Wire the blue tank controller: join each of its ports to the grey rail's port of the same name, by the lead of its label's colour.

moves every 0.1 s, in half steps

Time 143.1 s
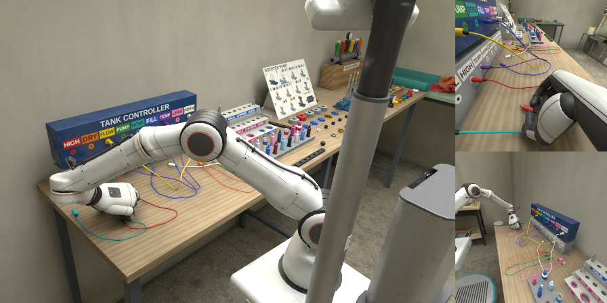C527 R418685495478586547591500542003t525549654i526585656m509561605r486557594l469556585e494585434

Rt499504501i500496501
Ri500495500
Ri500495500
R504504500t499500499i500499499
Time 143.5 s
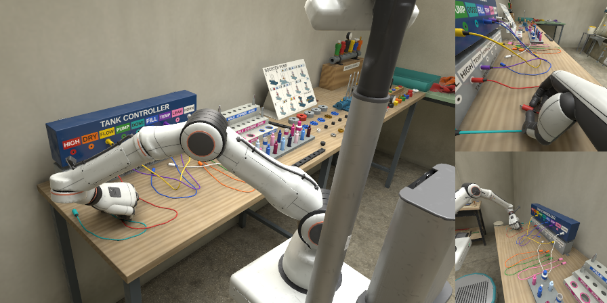C527 R418685495478585547591500542000t525551655i526582657m509561605r486557594l469556585e494585434

Rt500505497i501494497m500500498r500500498l501500498
Rt500510495i502490495m500499495r500500496l501500496
Rt501513494i503487493r500500496
Ri502488494m500500495r499500496l501501496
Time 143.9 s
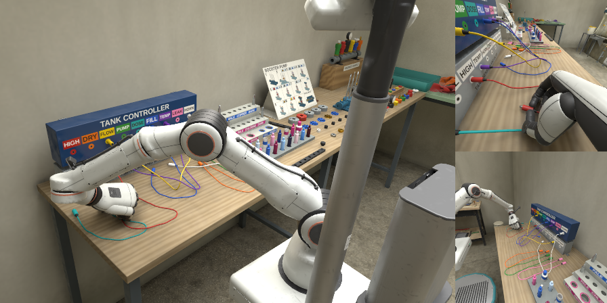C527 R418686495478586547591500542000t526552653i527580656m509561601r486557590l470556581e494585434

Rm500500495r499500496l501501496
Rm500500495r500500496
Rm500500496r500501496l500501497
Rm500500496r500501496l500501497
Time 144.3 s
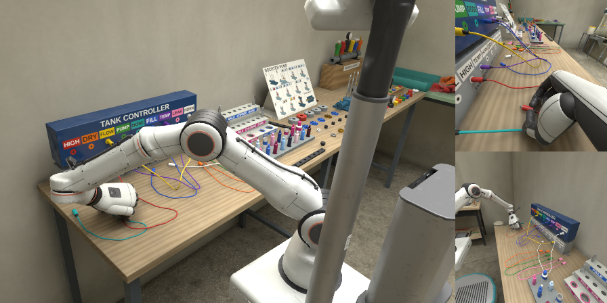C527 R418686495478586547591500542000t526552653i526580656m509561595r486558585l470557577e494585434

R504496500m500500496r500501496l500501497
R505488498m500501497r500501496l500501497
R503476497500498500500t501511496i502490495m500501497l500501497
R500466496500494500500t500507498i501494497m500502498r499502498l500501498
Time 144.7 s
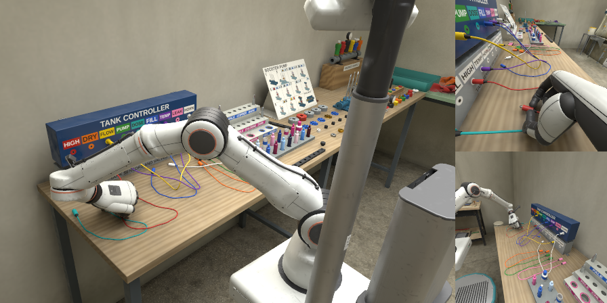C527 R418683495478586547590500543000t525552654i526580656m509562590r486559580l469559573e494584434

R497460497500488500500t500505498i501495498m500502498
R494454500500486500500r499502499
R487444501500486500500t501506498i501494497
R482440502500484500500t501508497i501492496
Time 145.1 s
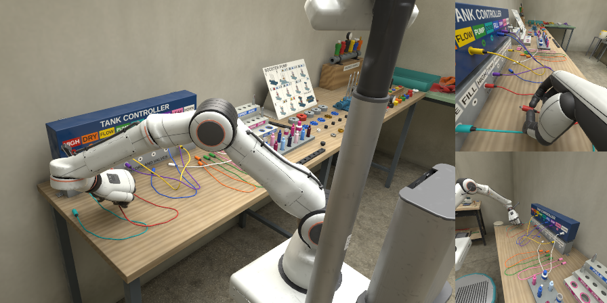C527 R415672495473586544585500552000t524552654i526580656m509564589r485560579l469559572e499578433

R477436504500484500500t501507498i501493497
R469428508500484500500t501506498i501494497
R460422510502484501500
R453424512501484503500
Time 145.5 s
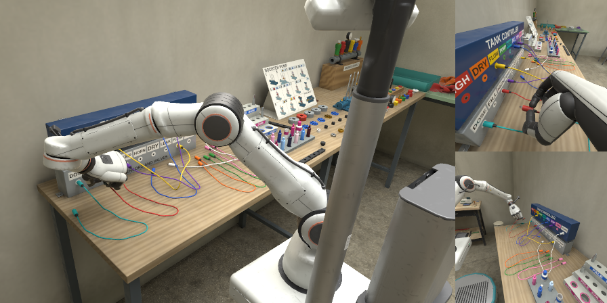C527 R407657496468586540578500563000t524552654i526580657m509564589r485561579l469559572e502574433

R447430516499484502500t501507497i502493496
R445442520500484500500t501506497
R447456523502486501500t501508497i501492496
R451470522501488503500t501509496i501491496
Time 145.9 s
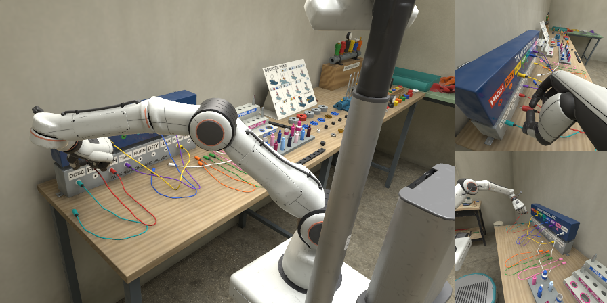C527 R394645500465586536571499571000t524552654i526580656m509564589r485561579l469559572e499578434

R462484522501490503500t501510495i501490495
R473496522t501511495i502488494
R484500515t502510495i502490494
Rt502511495i502489494
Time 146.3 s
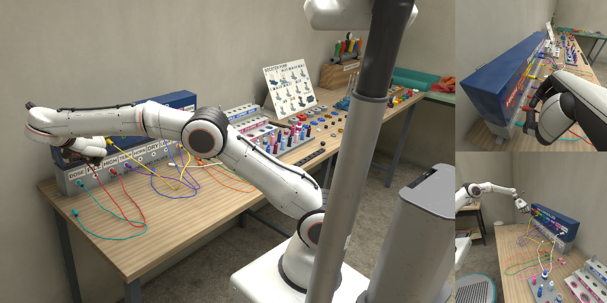C527 R389645504463586535569499573000t524552654i526580656m509564589r485561579l469559572e494584436

R502496501t501508497i501492496r500501499
Rt501505498i501495498
hold
hold
